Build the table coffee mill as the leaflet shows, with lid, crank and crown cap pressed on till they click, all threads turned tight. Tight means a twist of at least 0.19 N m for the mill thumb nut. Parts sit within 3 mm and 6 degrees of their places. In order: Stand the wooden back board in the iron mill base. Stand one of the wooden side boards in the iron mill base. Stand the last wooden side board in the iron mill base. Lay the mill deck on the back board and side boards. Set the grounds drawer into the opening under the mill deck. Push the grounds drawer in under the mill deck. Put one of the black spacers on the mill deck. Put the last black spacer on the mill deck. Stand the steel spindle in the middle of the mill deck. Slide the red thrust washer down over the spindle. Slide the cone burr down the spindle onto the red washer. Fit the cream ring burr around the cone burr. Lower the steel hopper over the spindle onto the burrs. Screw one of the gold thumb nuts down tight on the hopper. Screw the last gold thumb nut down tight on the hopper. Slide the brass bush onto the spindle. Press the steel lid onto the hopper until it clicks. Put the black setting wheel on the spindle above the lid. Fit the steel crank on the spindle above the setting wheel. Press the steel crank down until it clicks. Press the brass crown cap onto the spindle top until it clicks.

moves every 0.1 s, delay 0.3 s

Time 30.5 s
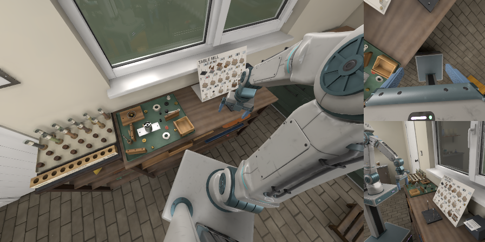C560 R564635341501600500594499466110e551519274

hold
B496500498
B485500492
B470500484
B455501475
R500499498 B444502470
B438502466
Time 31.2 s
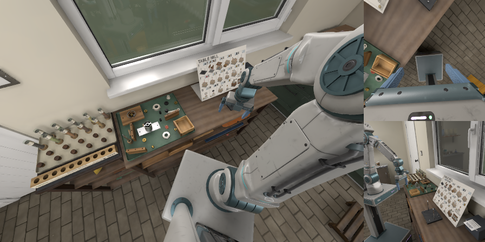C560 R564635341501600500594499466110e551519275

B436502467
B438502468
B444502470
B455501477
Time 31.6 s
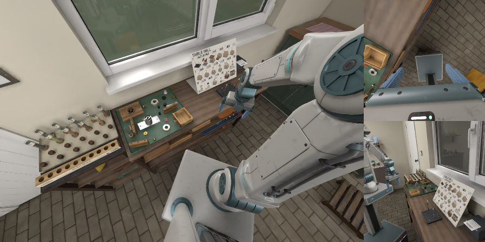C560 R564635341501600500594499466110e551519277

B469501485
B485500493
B498500493
B507500484
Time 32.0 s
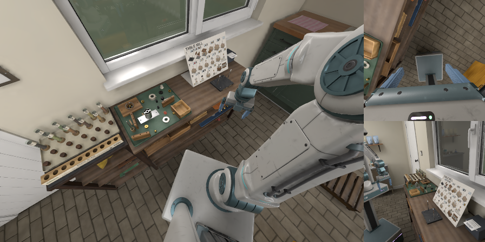C560 R564635341501600501594500466110e551519276

B512500468
B516500451
B520499439
R501500500 B523499429
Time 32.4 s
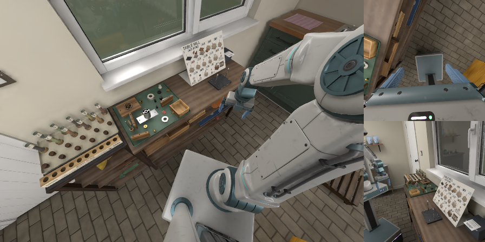C560 R564635341501600501594499466110e550519274

B525498422
B526498419
R501500500 B527498417
B526498421
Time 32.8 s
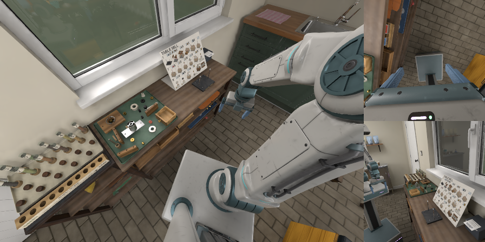C560 R564635341501600500594499466110e549519273

B525498426
B522498434
B518499446
B513499459
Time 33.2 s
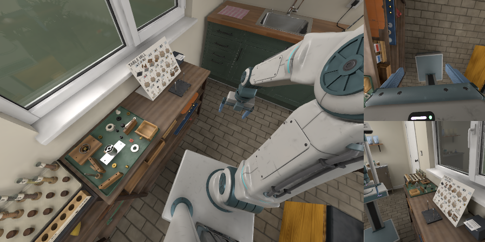C560 R564635341501600500594499466110e549519273

R499499499 B509499475
B504500489
R498500500 B502500502
B502500511
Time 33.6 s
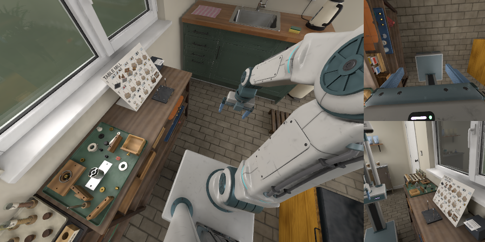C560 R564635341501600500594500466110e550519274

B504500518
B506500525
B508500532
B510500539
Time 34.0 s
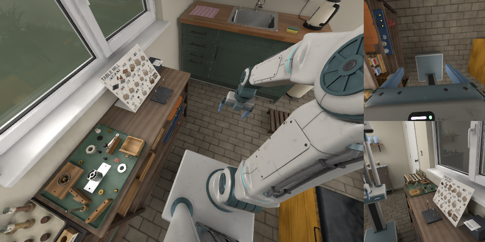C560 R564635341501600501594500466110e551519274

R499500500 B511500546
B513500552
B514500558
B516501563
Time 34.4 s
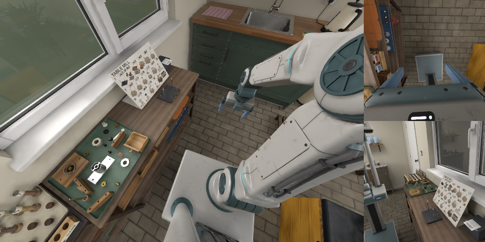C560 R564635341501600500594500466110e551519274

B517501569
B518501574
B519501578
B521501582
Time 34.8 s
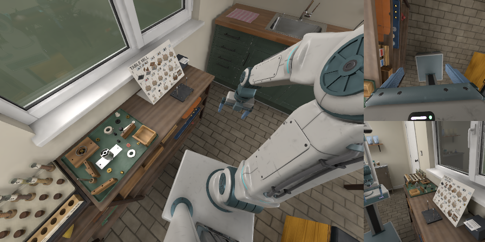C560 R564635341501600500594500466110e551519273

R499500501 B522501586
B522502589
B522502593
B523502594
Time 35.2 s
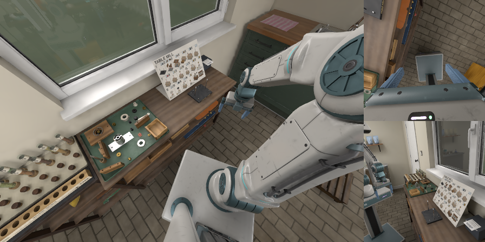C560 R564635341501600500594499466110e551519273

B523502593
B523502594
B523502594
B523502594
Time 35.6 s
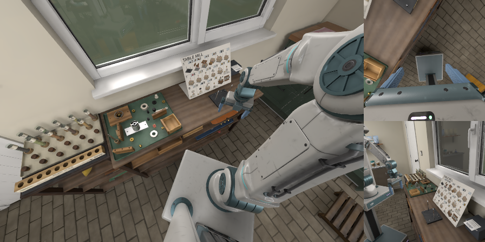C560 R563635341501600500594499466110e551519274

B523502592
B522502590
B522502586
B521502583
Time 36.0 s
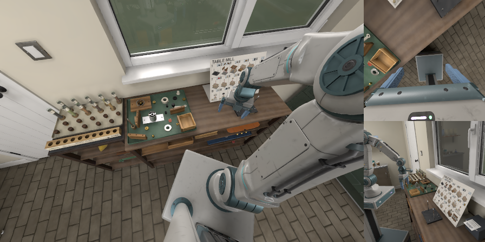C560 R563635341501600500594499466110e551519273

B520502579
B519502576
B518502570
R501500500 B517502565
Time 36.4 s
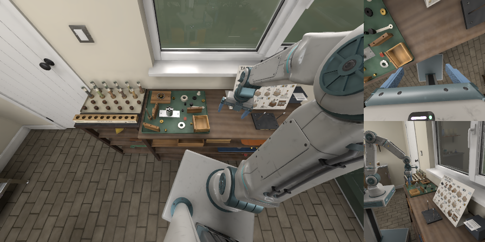C560 R563635341501600500594499466110e551519273

B515502558
B513501553
B512501546
B510501541
